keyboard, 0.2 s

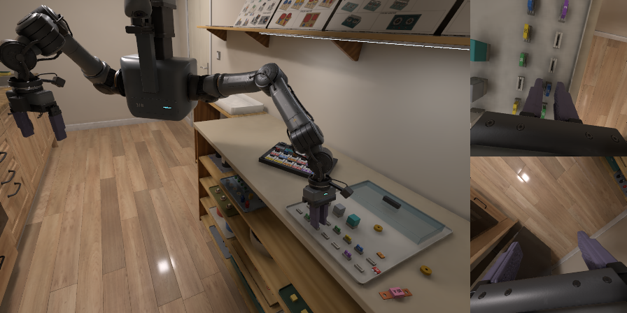R -536 292 635, 0 100 0, 99 0 -13, 94. L 296 537 579, 11 97 -21, -89 0 -46, 22. Base. Camera 572, 2 47 88, 100 -5 0

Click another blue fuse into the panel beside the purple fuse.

L> f5
